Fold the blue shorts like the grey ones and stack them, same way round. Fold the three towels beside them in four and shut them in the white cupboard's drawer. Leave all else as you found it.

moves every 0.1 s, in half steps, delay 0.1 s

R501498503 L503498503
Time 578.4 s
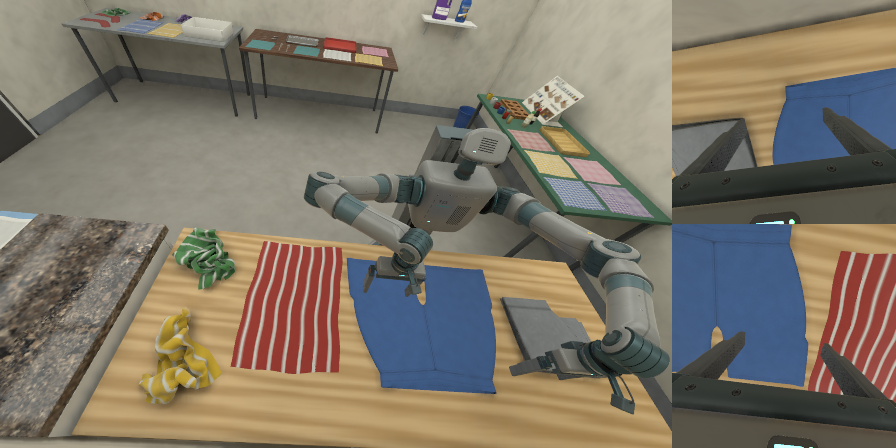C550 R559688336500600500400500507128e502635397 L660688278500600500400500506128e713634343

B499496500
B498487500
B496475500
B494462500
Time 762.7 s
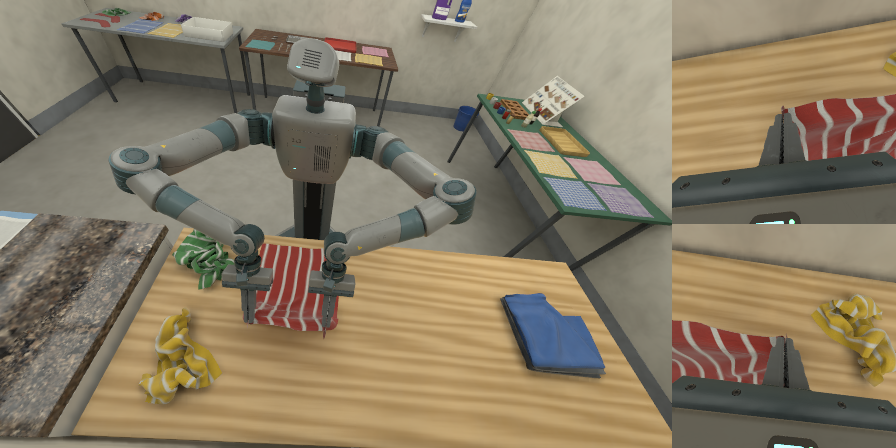C550 R452697313497587452400500507003e380616383 L510697311496587452400499507002e590610369

hold
hold
hold
hold
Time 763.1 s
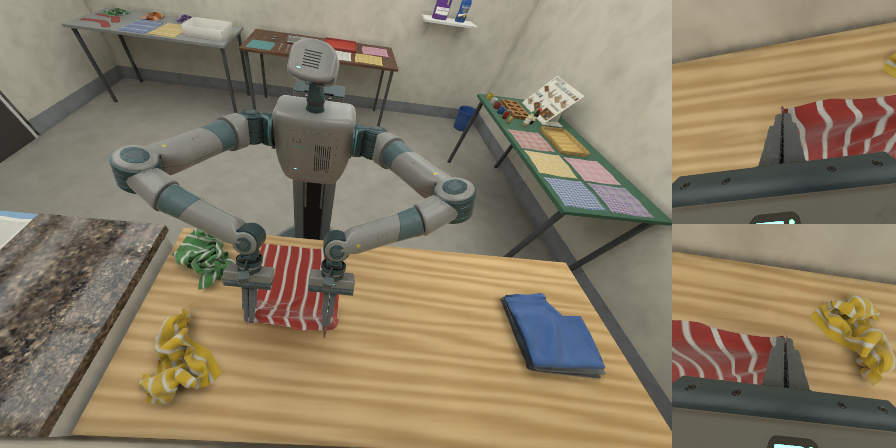C550 R452697314496587451400500507003e381615383 L510697312496587450400500507002e589610369

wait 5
L506498502499498497500
R497498501497500503500 L504498501
R499498502 L501498503497498497500
R502498501495502503500 L499498502495498496500
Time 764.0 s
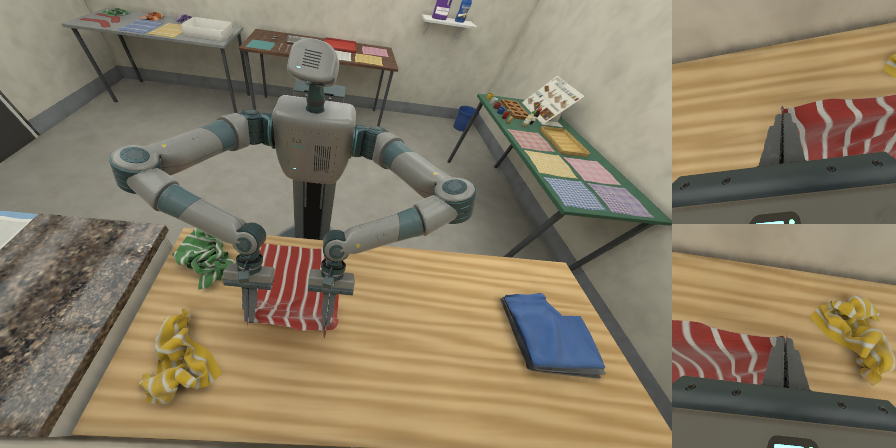C550 R452697314496587450400499507003e381615383 L510697312497587450400500507002e589610369

R504498501496502501500 L497500503494498498500
R506498502494502500500 L496500501
R506498502 L495500503496498501500
R504498501496500501500 L497498501
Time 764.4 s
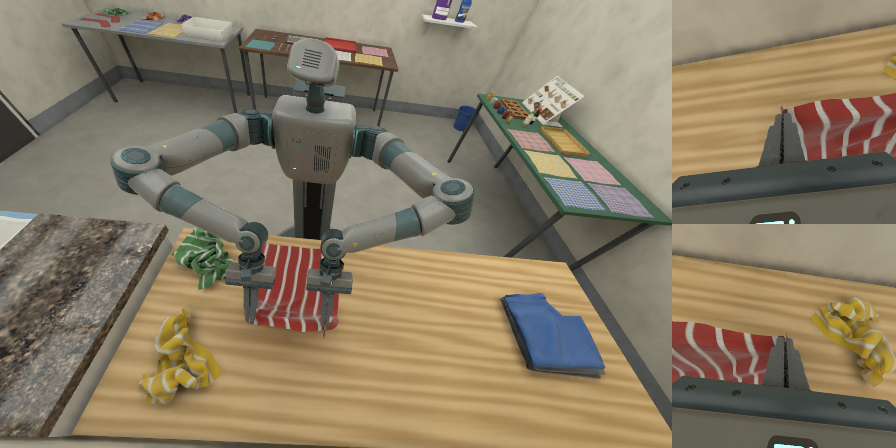C550 R453697314495585448400499508003e382615382 L509697312498585448400501506002e588610369

hold
L499496502498500499500
hold
hold
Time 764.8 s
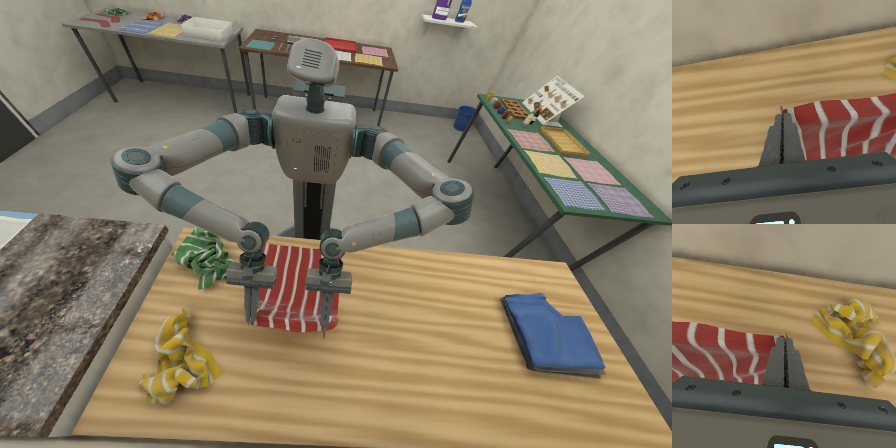C550 R454697314495585447400499508003e382616382 L509697312498585447400501506002e588610368

hold
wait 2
B498499500
B491499500
B479500500
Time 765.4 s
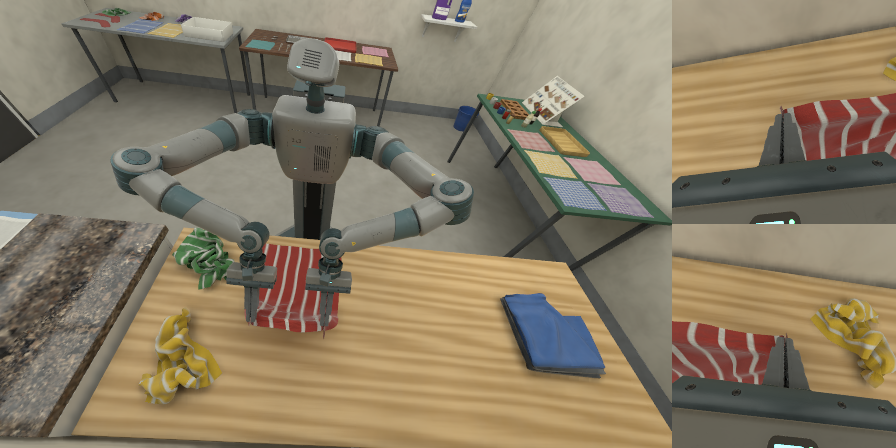C550 R454697314495585447400499507003e382616382 L509697312498585447400501506002e587610369

B467501500
B455500500
B446500500
B439500500
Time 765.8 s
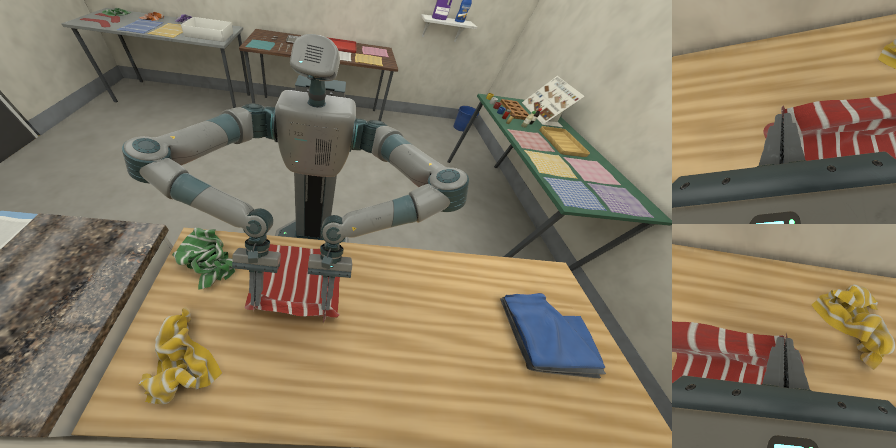C550 R455696329495585447400499507003e382615395 L510697327498585447400501506002e589610381

B436500500
B434500500
B435500500
B438500500
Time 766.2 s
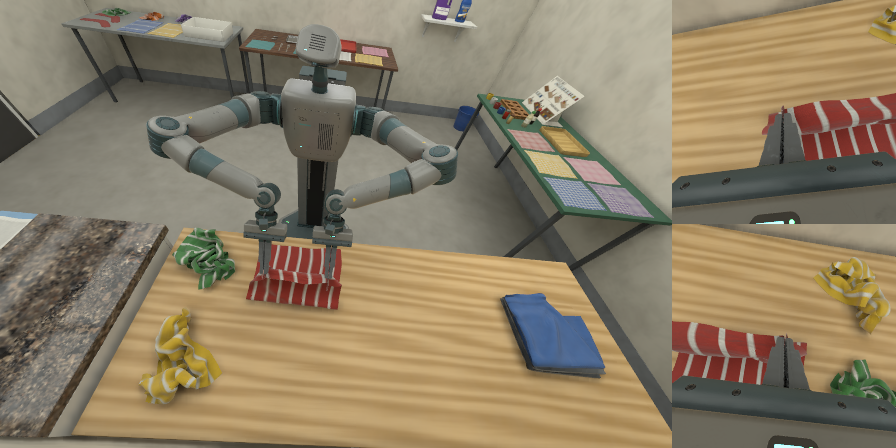C550 R457697357495584447400499507003e385616422 L512697355498585447400501506002e590610408

B444500500
B452500500
B462500500
B473500500
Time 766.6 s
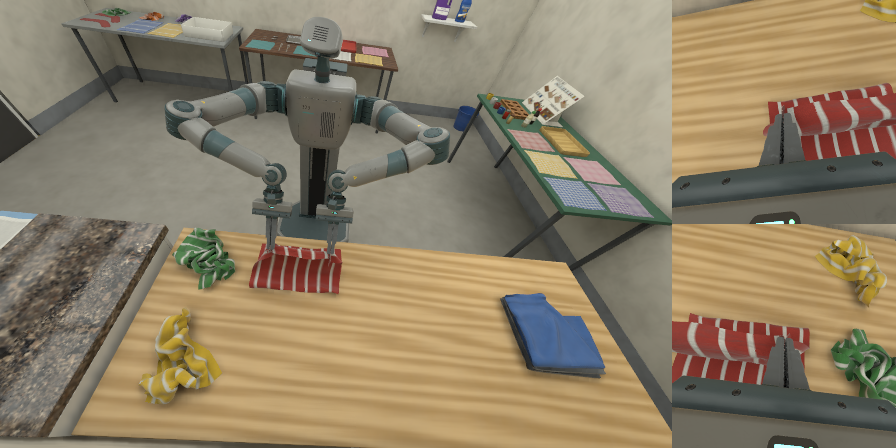C550 R458696380495584446400499507003e386616446 L514696378498584446400501506002e592610432

B485500500
hold
hold
hold
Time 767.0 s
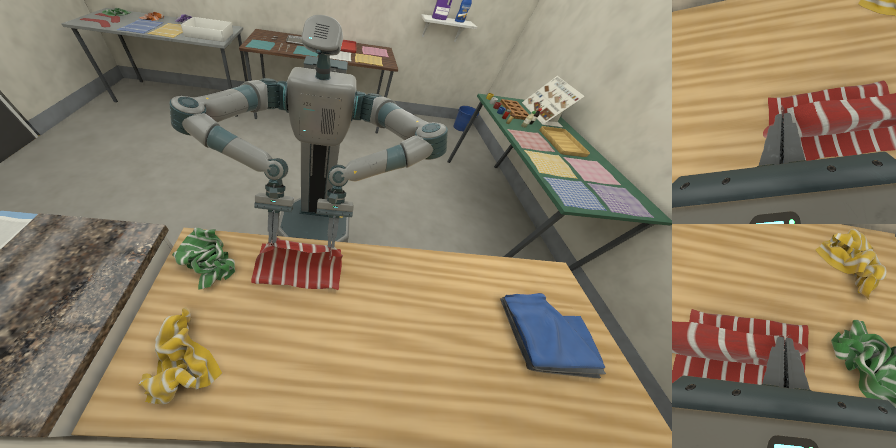C550 R459697385495584447400499507003e387616453 L514697383498584447400501506002e592610440

hold
hold
hold
hold
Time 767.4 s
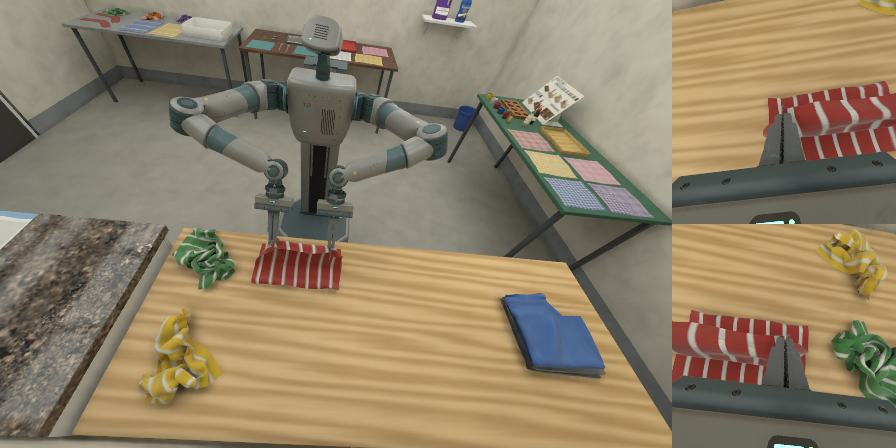C550 R459696385495584447400499507003e387616453 L514696383498584447400501506002e593610440

hold
hold
hold
hold
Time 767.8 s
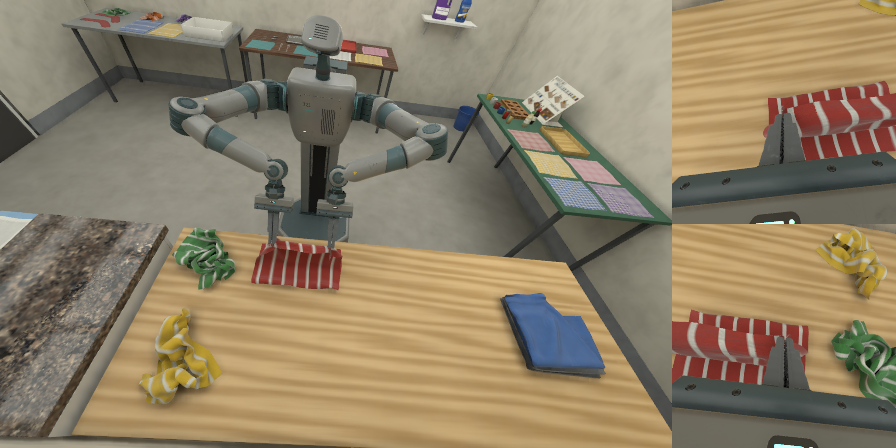C550 R459697385495585447400499507003e387616453 L514697383498585447400501506002e593610440

hold
hold
hold
R498488493 L500488494
R497478482 L497478482
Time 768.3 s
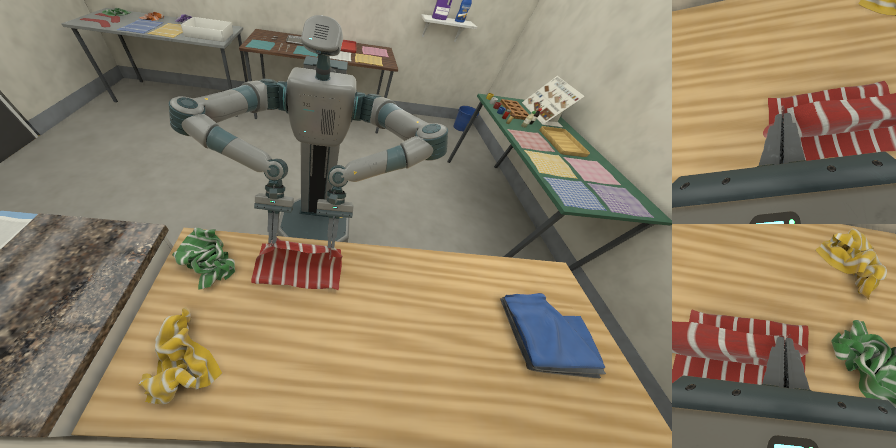C550 R459697385495584447400499507003e387616453 L514697383498585447400501506002e593610440

R499462466498500499500 L496462467497500501500
R497454453 L494454454
R498448442 L495448446497502501500
R497448438496500499500 L495450439497502501500
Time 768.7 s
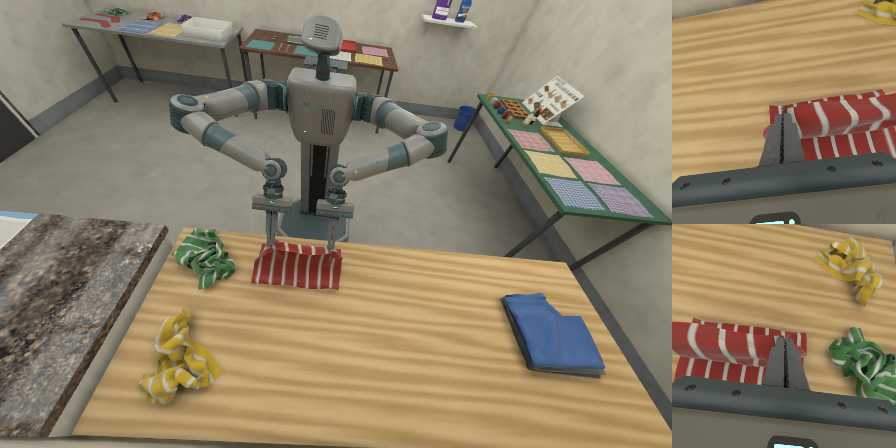C550 R458692380495584446400499508003e388614453 L514692378498584446400501506002e592609440

R496452436 L493452437e480484498
R496456436 L493456437
R494464433496500501500 L494462435496502501500
R494470433 L494470435
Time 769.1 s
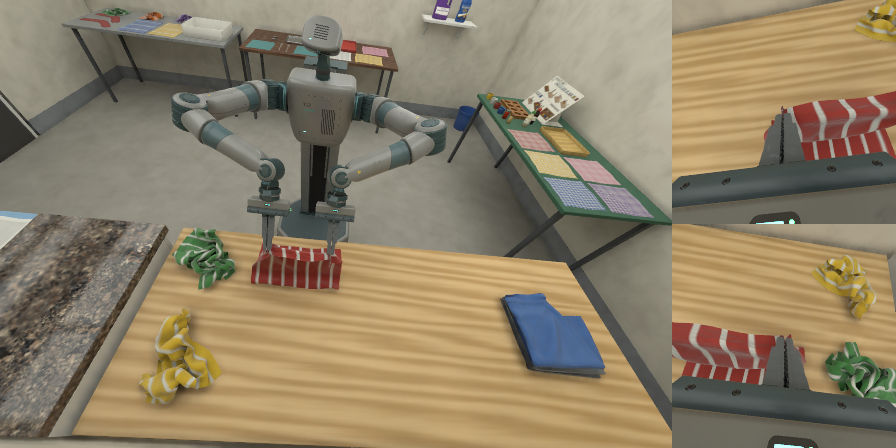C550 R458685370496584446400500508003e390612452 L513685368497584446400501507002e589606440

R495480431496500501500 L495480431
R494488427 L494488429496500501500
R493494420494500500500 L494494420495500503500e461522483
R492496413 L492496413493500502500
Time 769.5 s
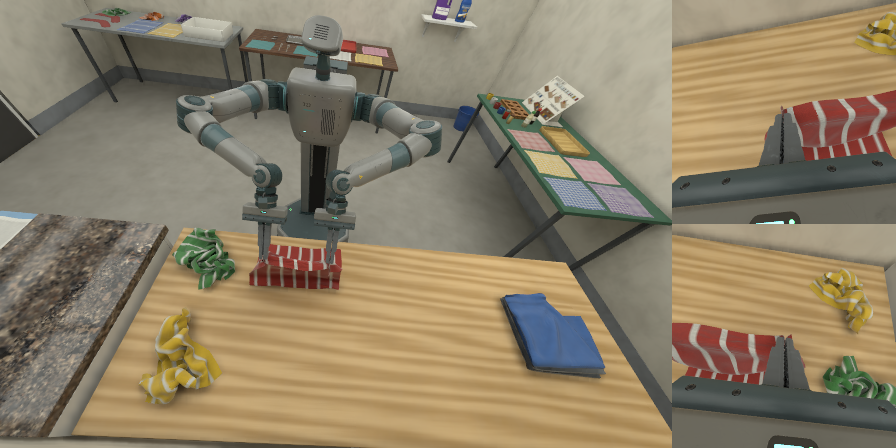C550 R457682357495583445400500508003e395612450 L511681356496583444400501507002e585607438

R492496407492500499500 L494498408493500502500
R493498405 L493498405494500500500
R494498408494500500500 L494498408494500500500
R494498416494500500500 L494498414492500499500
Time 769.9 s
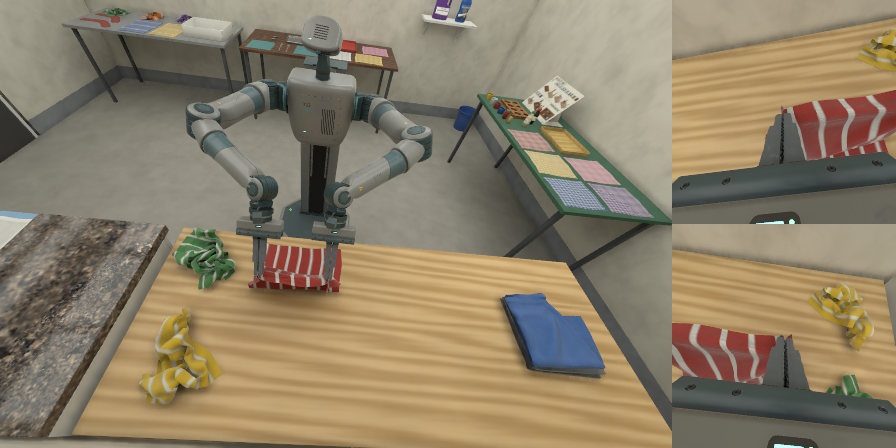C550 R456681342496582442400500507003e402616447 L510682341496582442400500507002e578611435

R495500431491500501500 L495498431491500501500e448530485
R495500450 L495502450491500501500
R497508482491500501500 L499506483491500501500
R501516515489500501500 L501516515491500501500
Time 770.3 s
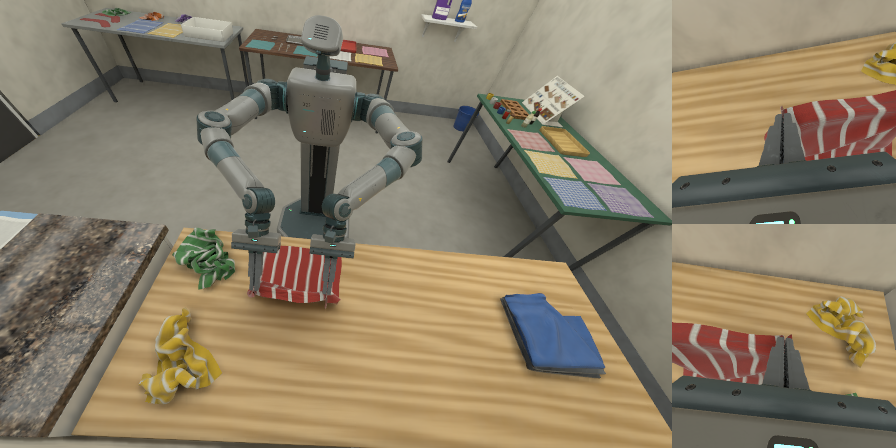C550 R455682331495580440400500507003e410619444 L509682330495579439400500508002e571615433

R504522546489500501500 L505524544491500501500
R505526563489500501500 L505526563491500501500
R504524571492500499500 L504524573491500501500e547494511
R505522575492500499500 L505522575491500501500
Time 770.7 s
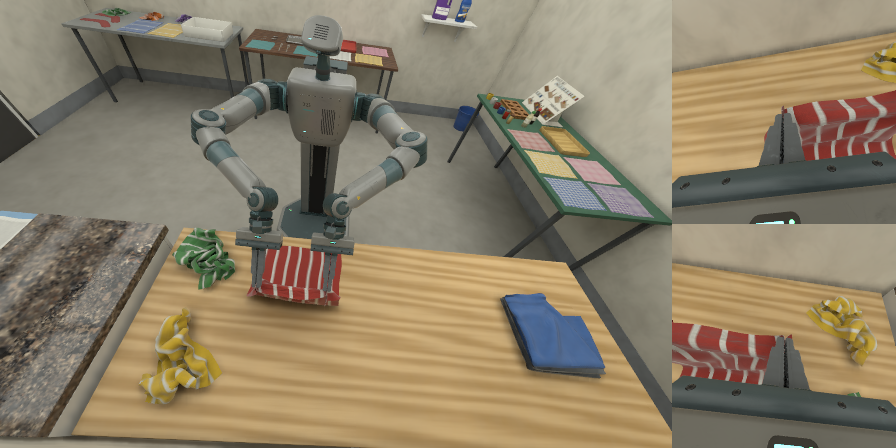C550 R455686337495576435400500507003e405620445 L510686336495576435400500507002e576615434

R505520575492500499500 L505520575491500501500
R505520575492500499500e462500515 L505520575492500499500
R506524573491500501500 L506524573492500499500
R506528571489500501500 L505526569489500501500
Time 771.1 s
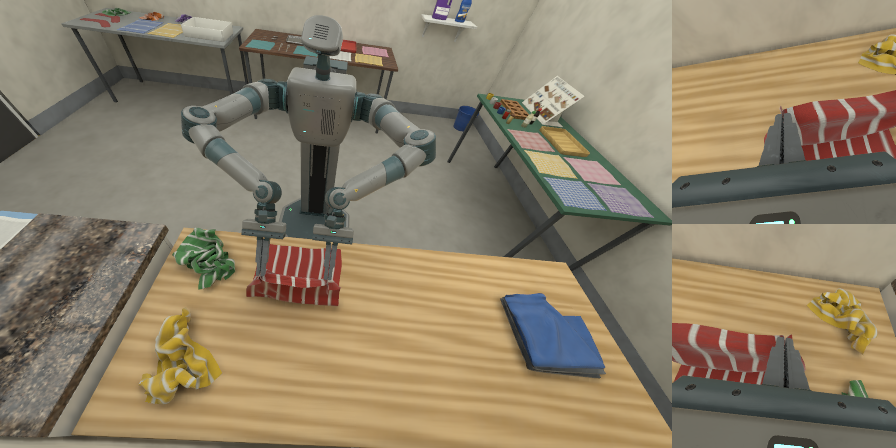C550 R456689348495572431400500507003e397620448 L511689347495573431400500507002e583614436

R504530566489500501500 L506532567489500501500e526520504
R504536564489500501500 L506536565487500500500
R504538564489500501500 L504538564487500500500
R504540564487500500500 L504540564487500500500
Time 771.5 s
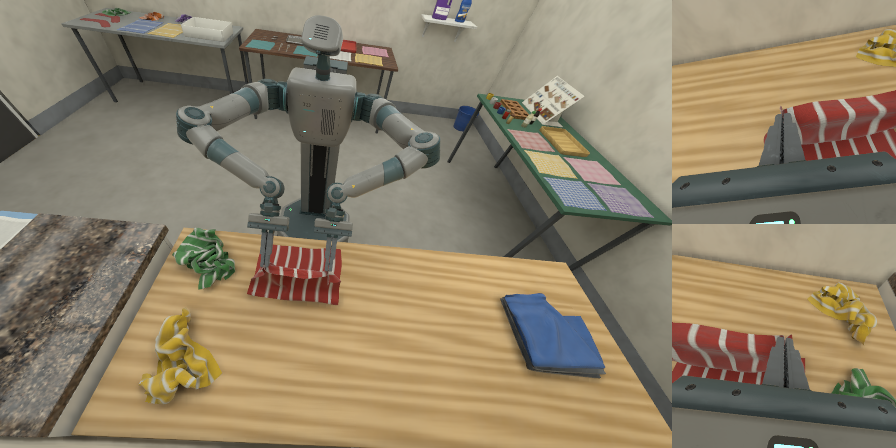C550 R457694358495568427400500507003e392621450 L512694357495568427400500507002e588617437

R505540563487500500500 L503540562489500503500
R504542560489500501500 L505540561491500503500e513538500
R504544558491500501500 L504542560491502501500
R506546559491500501500 L504544560492500499500
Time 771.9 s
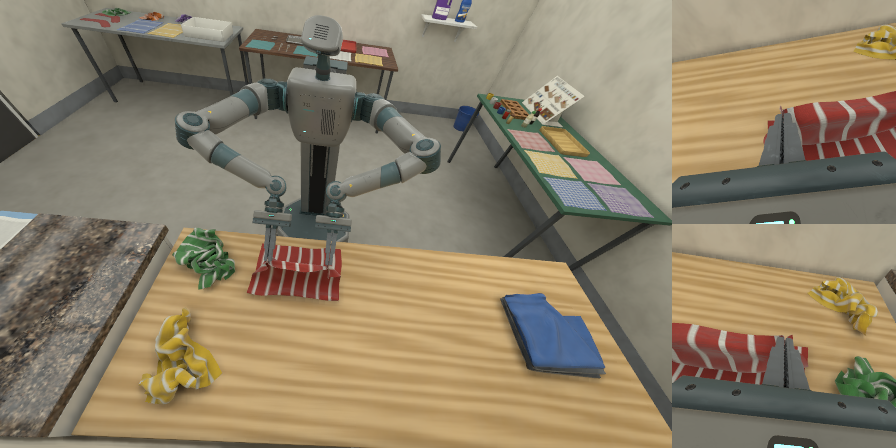C550 R457701368495563423400500507003e388627451 L512701367494564423400500507002e591623437

R504546558 L504548560492500499500
R504546558492500499500 L504548558491500501500
R502544553494500500500 L504546552e503548499
R503544547494500500500 L504542546494500500500
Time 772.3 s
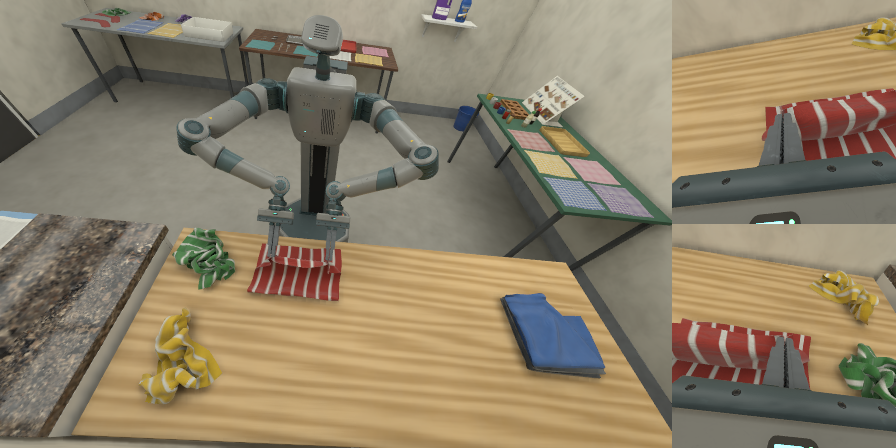C550 R458708376494560420400500507003e387634452 L513708375494560421400500507002e593629437

R503534537 L503534537496500501500
R503526528496502501500 L501526530496500501500
R503514518
R501508511 L501506511
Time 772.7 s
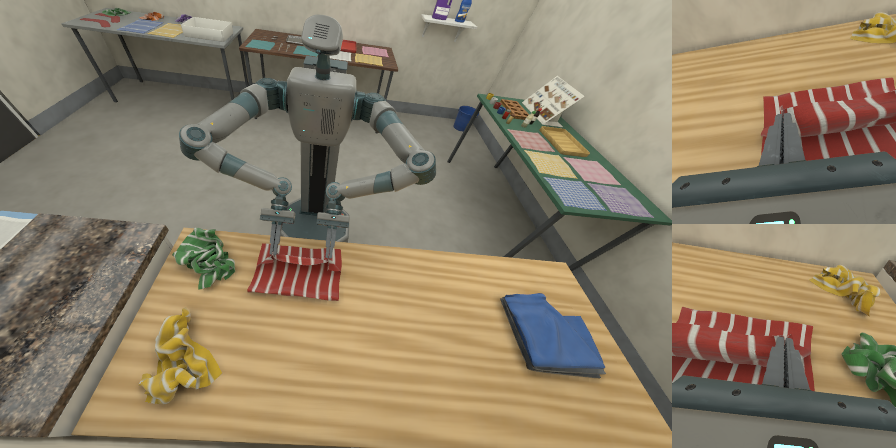C550 R459714382494558419400500507003e386640452 L513714381494558419400500508002e593636437

hold
hold
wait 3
R501504509 L501504509
R501510517 L501512515
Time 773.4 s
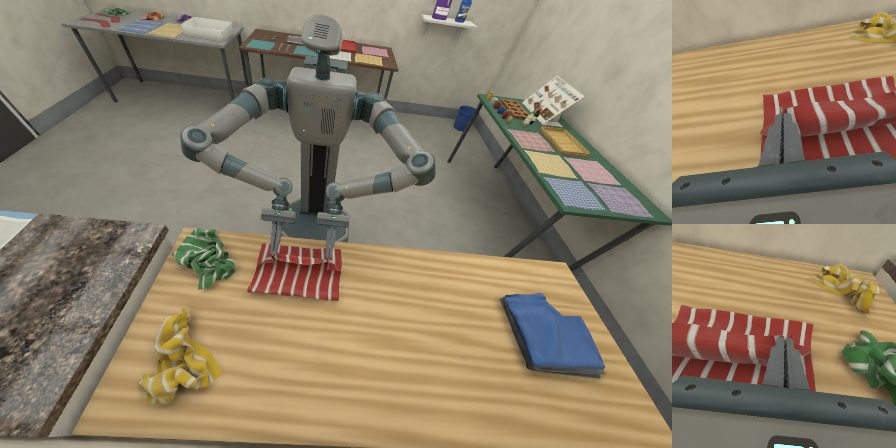C550 R459715383494557418400500508003e387641452 L513715382494557418400500508002e593637437

R501522528 L503522528e498516499
R503530537502498501500 L503530537e496520499
R502534545e502520501 L503534543503500499500
R503536547e516494490 L503536547
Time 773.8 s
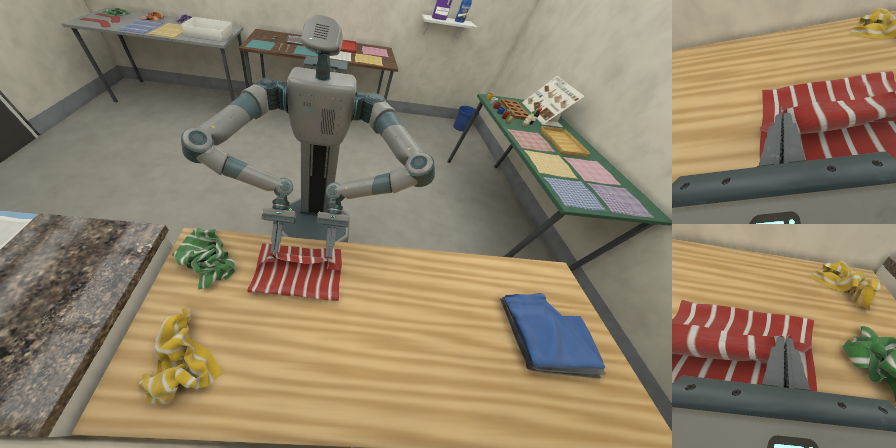C550 R459718386494558418400500508003e387643452 L514718385494557418400500508002e593639437

R505534550503500499500e533474481 L505536550
R504534552e549456474 L504534552503500499500
R504532552504502499500e546458475 L504532552
R502532551506500500500e540472481 L504532554504500499500
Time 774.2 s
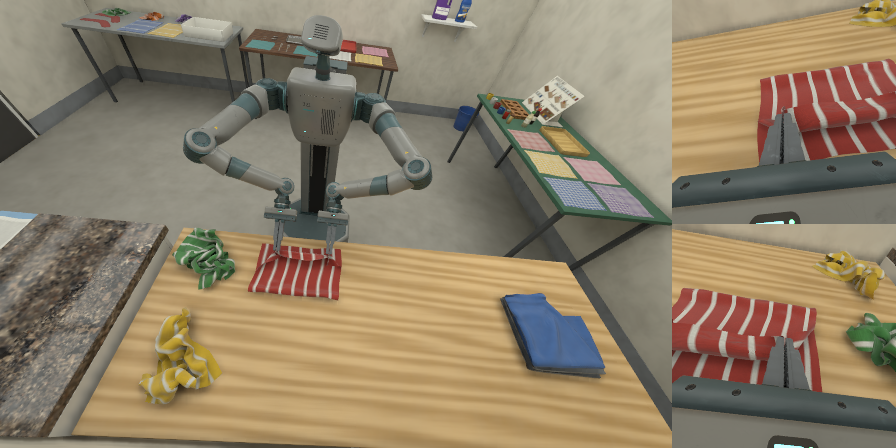C550 R459723393495558419400500507003e390641450 L514723392494559419400500508002e592643437

R501528549e530486487 L503530549504500499500
R502526547506500500500e522494490 L502524545506500500500
R502520539e520498492 L502520539
R501514530e517498493 L503512528
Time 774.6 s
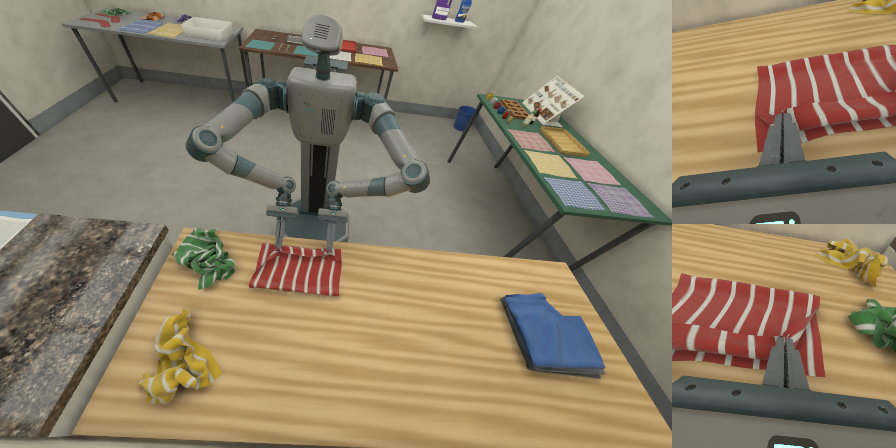C550 R460728400495560420400500507003e396638448 L515728399494560420400500508002e591648437

L502506520
hold
R501498504
hold
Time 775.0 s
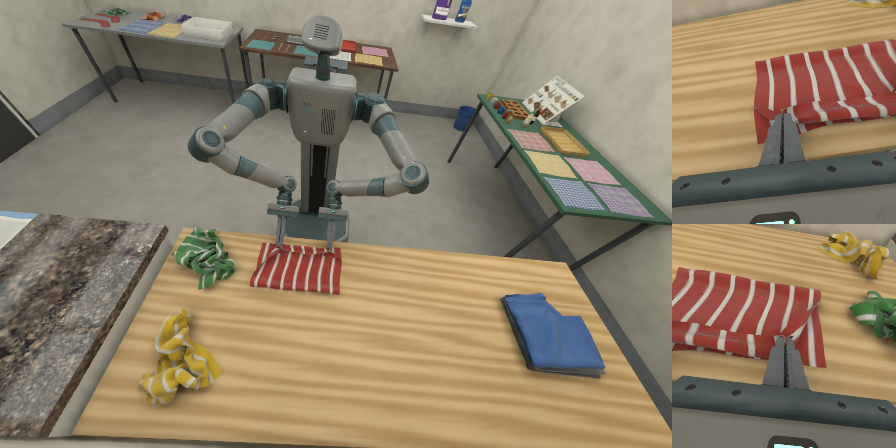C550 R460731405495561421400500507003e398637447 L515731404494561421400500508002e591649437

hold
R499498502
R497498503500500500519 L501500503500500500519
R489502507502500501500 L511502504502500501500
R479504512504502499515 L523504507504500501509
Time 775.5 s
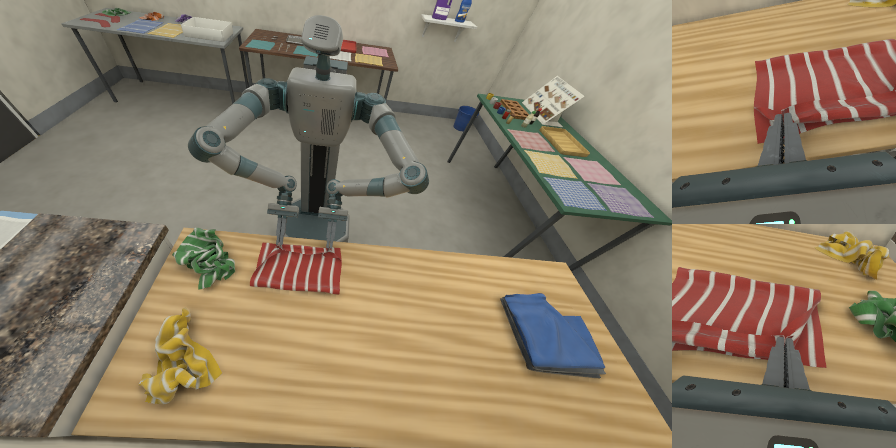C550 R460731405494561421400500507011e398637447 L515731404494562421400500508017e591649438

R463504517506502500500e479478508 L543506510506500500500
R448502523506502500500e503434499 L556504516506500500500
R450494538511500499500e492428504 L558496529511500499500
R460486552515500499500e475444513 L548486545515500499500
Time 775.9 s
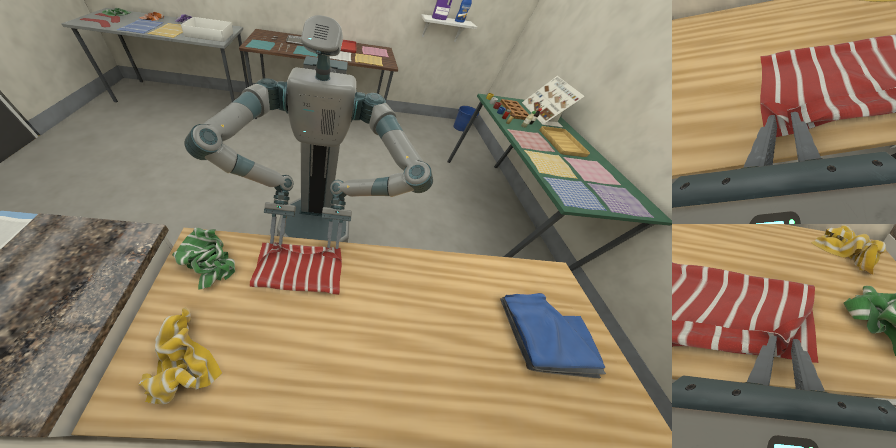C550 R455732407494563423400500508026e396634448 L520732405494564423400500508026e597649440

R473476552521500499500e448462525 L533474547520500498500
R483468541523500499500e438472530 L517466537523500499500
R491460522526500498500e443470532 L508458521526500498500
R497456510528500499503e448468531 L503456509528500499504
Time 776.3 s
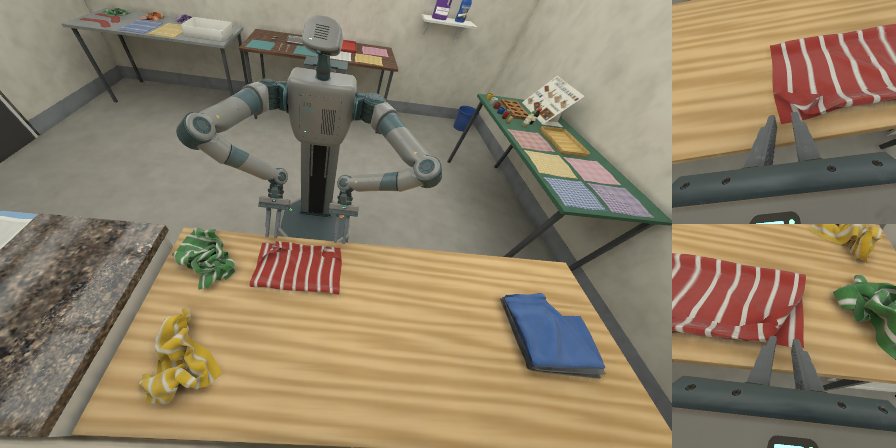C550 R450729414495571429400500508026e390626450 L527729411494570429400500508026e604643442

R501452498528500499500e455466529 L503452499528500497500
R501448492528500497506e454464531 L501448492528498497500
R500444487528500497500e470452526 L498444487528500497500
R498440480528500497503 L497440482528500499506
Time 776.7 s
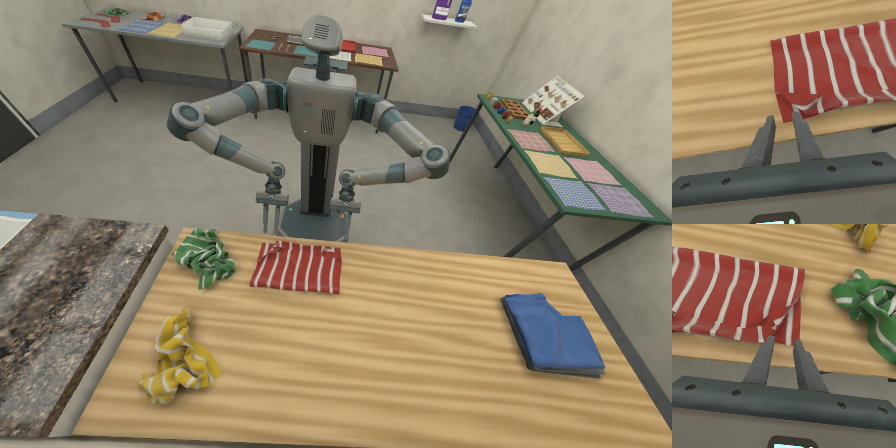C550 R450722414495580441400499508032e382621455 L528722411496580441400500508030e606631443

R499434472528500497500 L497434472528500499500
R499432464528500499503 L497432463528500499503
R500432456526500498500 L495432456525500500500
R500436454522500497500 L494438454523500499500e486442504
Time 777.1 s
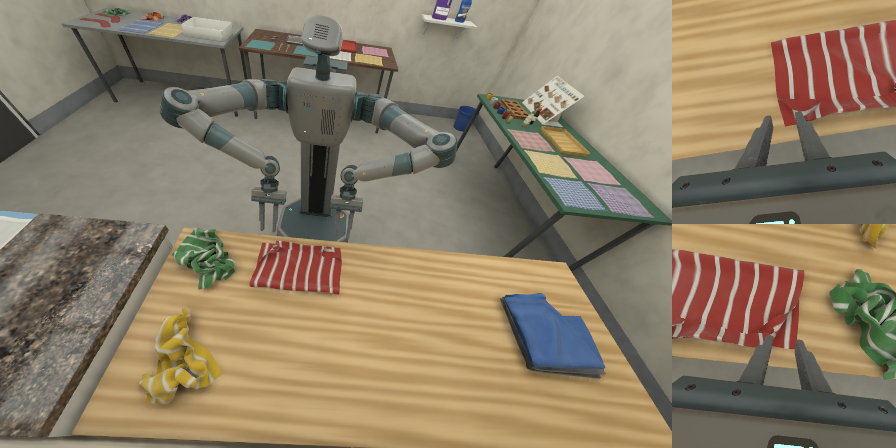C550 R449713410496589454400499508038e380610459 L527713407497589454400500508039e607619444

R499448458518500497500 L495448458519500500500
R499458466513500498500 L495458465515500501500
R499474477509500499500 L499472479
R500484487504500499503
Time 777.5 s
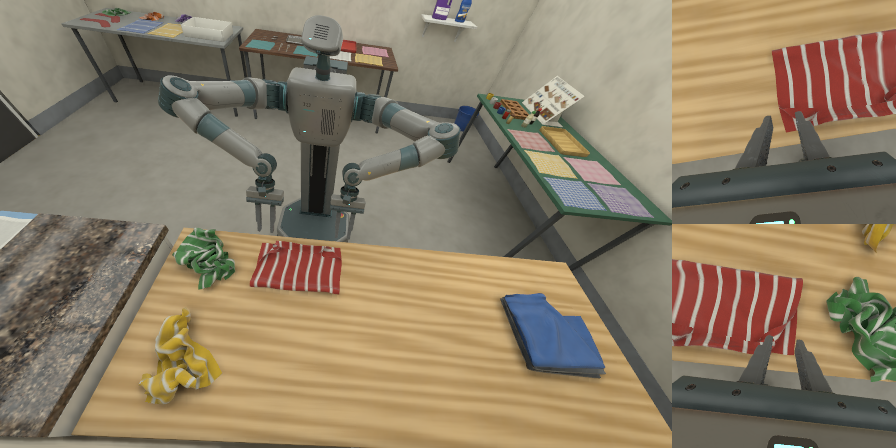C550 R449704403497593464400500508038e382603460 L526704400497593464400500508039e605611445

hold
L500496500
hold
hold
